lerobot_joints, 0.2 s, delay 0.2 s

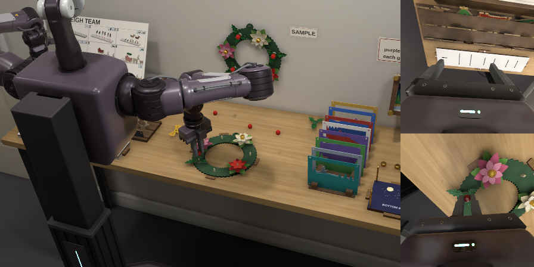R joints 85 56 -110 126 -71 -17 96, 331 -204 49, 0 0 -100, 88 -48 0, 15. L joints -4 115 -3 117 -71 19 120, 372 424 209, 0 0 -100, 0 -100 0, 110. Torso joints 764. Base. Camera -967 -913 1242, 70 38 -60, 39 -91 -11
{"right_j1.pos": 85.2, "right_j2.pos": 56.5, "right_j3.pos": -110.4, "right_j4.pos": 126.4, "right_j5.pos": -71.3, "right_j6.pos": -16.6, "right_j7.pos": 96.2, "right_grip.pos": 14, "left_j1.pos": -4.3, "left_j2.pos": 115.3, "left_j3.pos": -3.1, "left_j4.pos": 116.9, "left_j5.pos": -71.3, "left_j6.pos": 19.0, "left_j7.pos": 120.4, "left_grip.pos": 100, "t1.pos": 764.1, "forward.pos": 0.0, "left.pos": 0.0, "turn_left.pos": 0.0}

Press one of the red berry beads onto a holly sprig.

{"right_j1.pos": 84.1, "right_j2.pos": 57.1, "right_j3.pos": -110.9, "right_j4.pos": 126.8, "right_j5.pos": -70.5, "right_j6.pos": -18.0, "right_j7.pos": 98.1, "right_grip.pos": 0, "left_j1.pos": -4.3, "left_j2.pos": 115.3, "left_j3.pos": -3.1, "left_j4.pos": 117.0, "left_j5.pos": -71.2, "left_j6.pos": 18.9, "left_j7.pos": 120.4, "left_grip.pos": 100, "t1.pos": 764.1, "forward.pos": 0.1, "left.pos": 0.0, "turn_left.pos": 0.0}
